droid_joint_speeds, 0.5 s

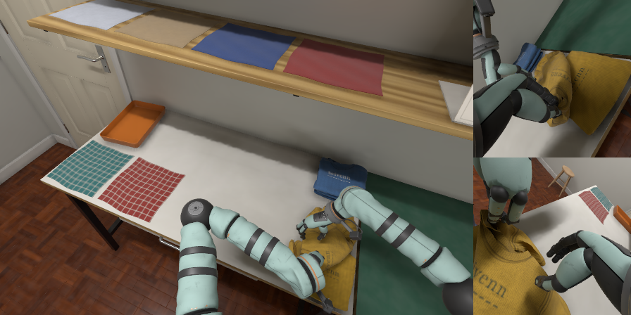R joints 111 28 -81 66 147 -83 -19, 535 71 906, -9 -17 -98, -19 97 -15, 35, tips 13 15 104, 18 63 105, 3 63 105. L joints 94 56 -65 139 93 -108 120, 426 60 906, 0 0 -100, -95 31 0, 0, tips 11 -36 104, 18 -43 106, 4 -36 103. Torso joints 144. Base. Camera 117 202 1641, 64 22 -74, 38 -92 5

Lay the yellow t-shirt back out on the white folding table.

[-0.01, -0.08, -0.05, -0.02, -0.07, 0.01, 0.03, 0.56, 0.000, 0.000, 0.000, 0.000, 0.000, 0.000, 0.000, 0.000, 0.000, 0.00, 0.00, 0.00, 0.00, 0.00, 0.00, 0.00, 1.00, 0.000, 0.000, 0.000, 0.000, 0.000, 0.000, 0.000, 0.000, 0.000, 0.000, 0.000, 0.000, 0.000]
